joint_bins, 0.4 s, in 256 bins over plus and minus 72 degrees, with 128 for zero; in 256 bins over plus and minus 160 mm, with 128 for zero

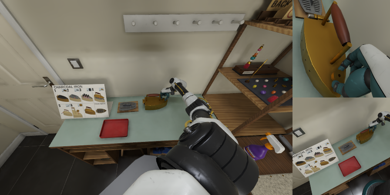R joints 18 53 54 80 -62 -50, 421 -599 93, -2 7 -100, 97 25 0, 10, tips 17 29 124, 16 65 125, 7 45 63, -10 43 56, -22 42 51. Torso joints 458. Base. Camera 52 -59 761, 53 -46 -72, -66 -75 0

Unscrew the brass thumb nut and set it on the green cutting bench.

131 128 125 129 125 123 0 128 128 128 128 128 128 128 128 128 128 128 128 128 128 128 128 128 128 128
